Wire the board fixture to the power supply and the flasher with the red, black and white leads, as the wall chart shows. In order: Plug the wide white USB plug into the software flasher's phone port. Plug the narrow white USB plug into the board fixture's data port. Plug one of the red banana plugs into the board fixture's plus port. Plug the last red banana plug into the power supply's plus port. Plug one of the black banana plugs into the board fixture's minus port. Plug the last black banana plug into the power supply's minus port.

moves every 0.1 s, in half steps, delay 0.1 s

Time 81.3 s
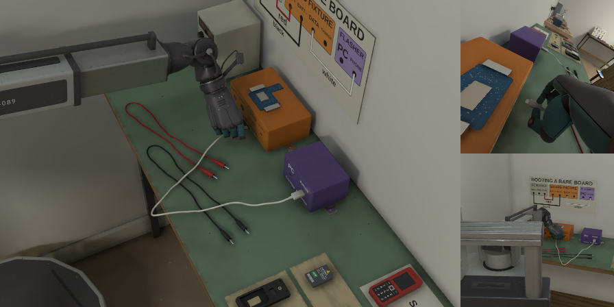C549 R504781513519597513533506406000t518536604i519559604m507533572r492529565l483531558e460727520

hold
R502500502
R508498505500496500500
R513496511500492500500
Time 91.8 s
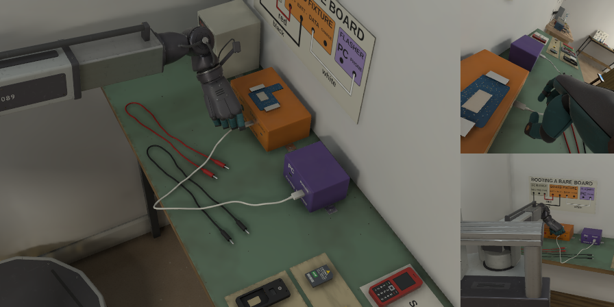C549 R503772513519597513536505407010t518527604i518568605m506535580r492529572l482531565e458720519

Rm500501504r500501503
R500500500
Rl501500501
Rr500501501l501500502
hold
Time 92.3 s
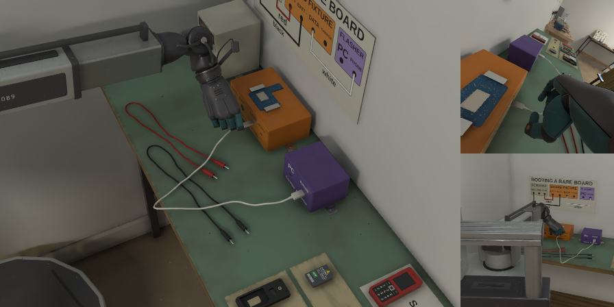C549 R502772512519597513536505407010t518527604i518569605m506536586r492531577l482532569e457720519

R500498498500506498500t500501499i500499499
R497494492502516494500t500504498i501495498m500499499r500500499l500500499
R493492486502524494500t500501500i500499500m500500501r499500500l500500501
R491492481500530494500t500503499i500497499m500500499r500500499l500500501
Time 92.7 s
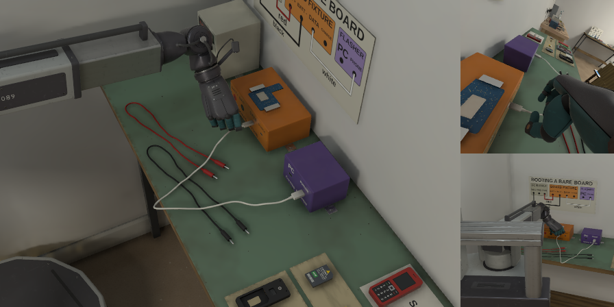C549 R501771511523597512528505404007t518529603i518566604m506536586r492531578l482532570e457719519

R488494477500532496500t501507498i501493497m500499497r500499496l501499498
R486494475498534498500t500499500i500499500m500501500r500500499l500500501
R486496473498534500500t500498501i500502501r500500501
R484498471498534502500m500501502l500501502
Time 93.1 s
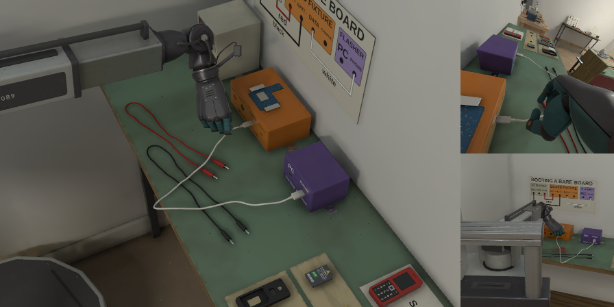C549 R498770505528596504500504400005t518531603i518564604m506536586r492531577l482532570e458718519

R484500471498534506500
R484500471499534508500
R484502471499534508500
R486506471499534508500
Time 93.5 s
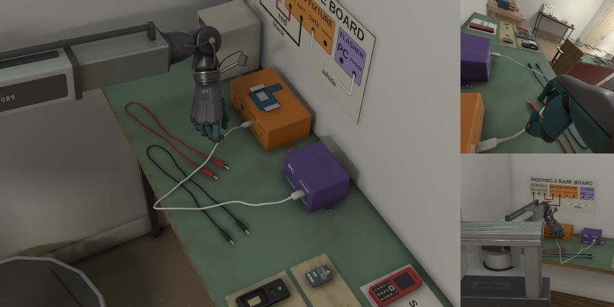C549 R494769499524597498477503403007t518529604i518566605m506537586r492531578l482532570e462718517

R488512473501534508500
R490518477501534508500
R493522483503530508500
R497522488502522506500
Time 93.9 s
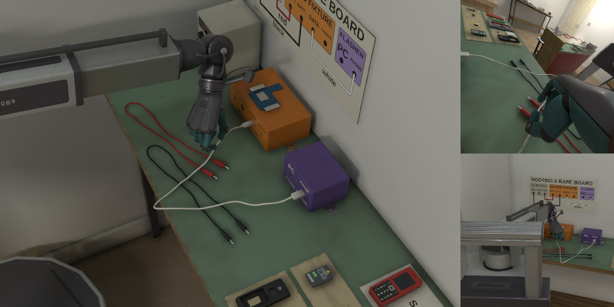C549 R491773493518598493453502412007t518529604i518566605m506537586r492531578l482532570e468720514

R501518492500514504500
R502512496500508504500
R502510500502506504500
hold
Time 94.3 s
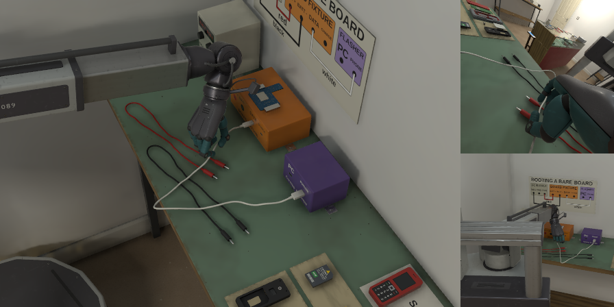C549 R491776492514599492444502417007t518529604i518566605m506537586r492531578l482532570e473723511

hold
hold
R502514500500502500500
R506530500500504500500
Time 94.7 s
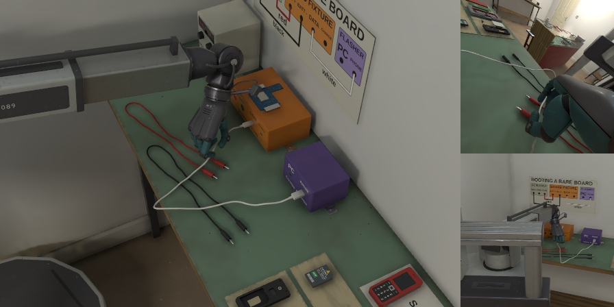C549 R491777492514599493443502418007t518529604i518566605m506537586r492531578l482532570e474724511

R508540499500504500500
R506542500500504500500
R504536500
R502526500500502500500
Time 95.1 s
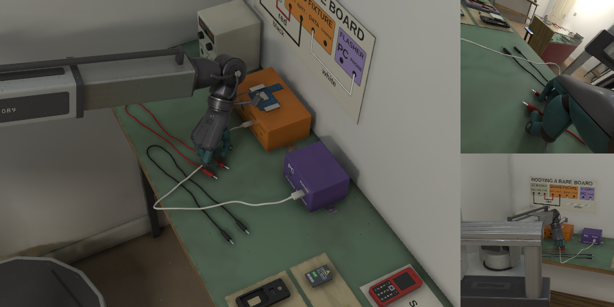C549 R492786491513599492441502419007t518529604i518566605m506537586r492531578l482532570e476731511

R502516500
R502510500
R500508500
R500508502i499501501
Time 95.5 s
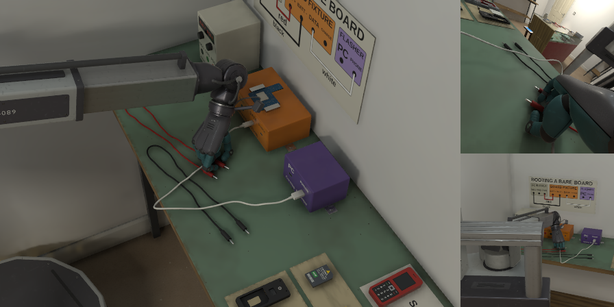C549 R492789491513599492440502420007t518529604i518566604m506537586r492531578l482532570e476734511

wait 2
R502504502t499499501i499502502
Rt499501501i499500502
R500502502t499505501i500497501
Rt500505500
Ri500496500
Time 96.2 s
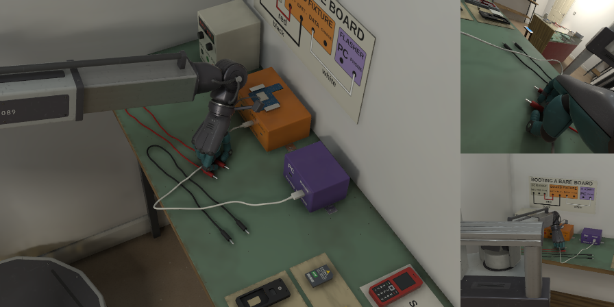C549 R492789491513599492440502420004t517532604i518564605m506536586r492531578l482532570e476734511

R502504500t500502500i500495500
Ri501496499
Rt500502500i501495499
Rt500503500i501495499
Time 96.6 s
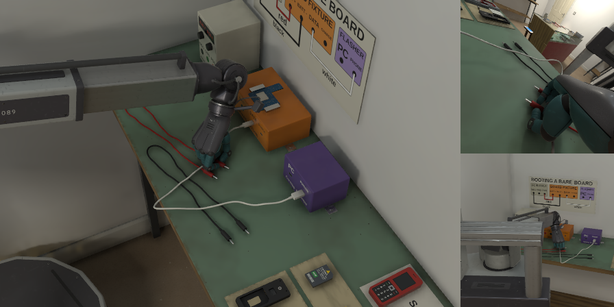C549 R492789491513599492440502420000t517535604i519559604m506536586r492531578l482532570e476734511

Rt500501500i500499500
R500498500t500502499i500497498r500500498l501500500
R500494500t501505498i501495497m500498496r500499496l501499497
R502488500t501507497i501493496l502499496
